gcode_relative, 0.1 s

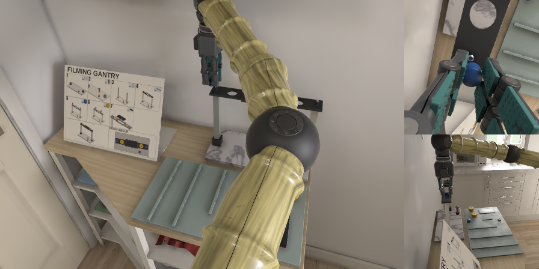R 902 162 301, -1 0 -100, -97 -26 1, 20. Camera 232 -277 765, 61 45 -66, 56 -83 -5

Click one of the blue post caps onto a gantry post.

G91 G1 X0.0 Y0.0 Z0.0 A0.0 B0.0 C0.0 S0.0
